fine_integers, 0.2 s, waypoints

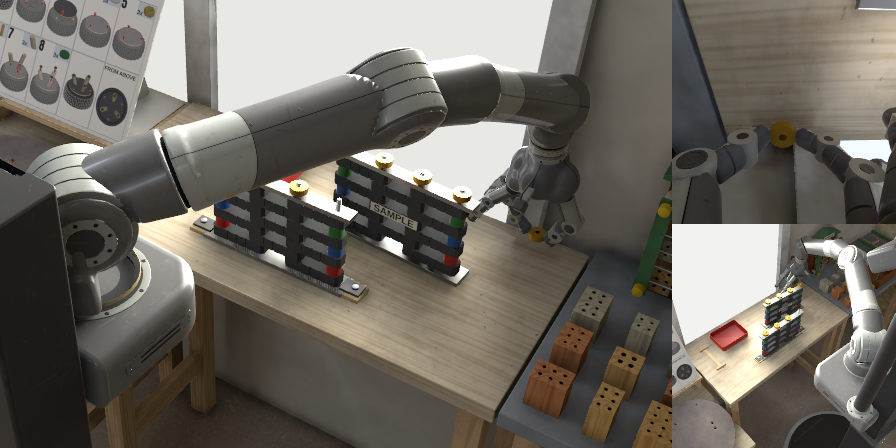R 772 -303 895, 18 -2 -98, 3 100 -1, 25, tips 0 -26 175, 30 106 171, 0 22 177, -30 106 170. Base. Camera -554 -716 1975, 66 40 -63, 56 -83 6
77224,-30329,89455,427,29649,-203,2464,0,-2642,17528,3034,10581,17080,0,2152,17694,-3034,10642,17048,0,0,0

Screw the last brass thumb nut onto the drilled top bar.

77109,-30305,95438,432,29666,-146,934,0,-2306,17427,3034,10069,17324,0,1696,17577,-3034,10150,17345,-8,0,-4
